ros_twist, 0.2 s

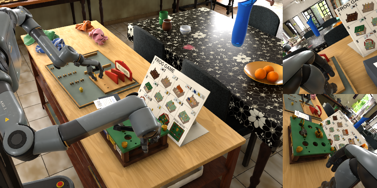R 553 -434 242, 0 0 -100, 54 84 0, 33, tips 16 22 123, 26 71 124, 6 71 124, -13 40 67. L 475 249 138, 20 -11 -97, -94 -30 -16, 15, tips 17 -31 123, 25 -63 125, 6 -63 125, -13 -40 66. Base. Camera 326 -1125 983, 23 78 -58, 96 -29 -1

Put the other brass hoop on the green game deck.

right_twist: {linear: {x: 0.000, y: 0.000, z: 0.000}, angular: {x: 0.00, y: 0.00, z: 0.00}}
right_gripper: {position: 0.033}
right_thumb: {thumb_x: 0.000, thumb_y: 0.000, thumb_z: 0.000}
right_index: {index_x: 0.000, index_y: 0.000, index_z: 0.000}
right_middle: {middle_x: 0.000, middle_y: 0.000, middle_z: 0.000}
right_ring: {ring_x: 0.000, ring_y: 0.000, ring_z: 0.000}
left_twist: {linear: {x: -0.008, y: 0.223, z: -0.029}, angular: {x: -0.12, y: 0.00, z: -0.02}}
left_gripper: {position: 0.015}
left_thumb: {thumb_x: 0.000, thumb_y: 0.000, thumb_z: 0.000}
left_index: {index_x: 0.000, index_y: 0.000, index_z: 0.000}
left_middle: {middle_x: 0.000, middle_y: 0.000, middle_z: 0.000}
left_ring: {ring_x: 0.000, ring_y: 0.000, ring_z: 0.000}
cmd_vel: {linear: {x: 0.000, y: 0.000}, angular: {z: 0.00}}
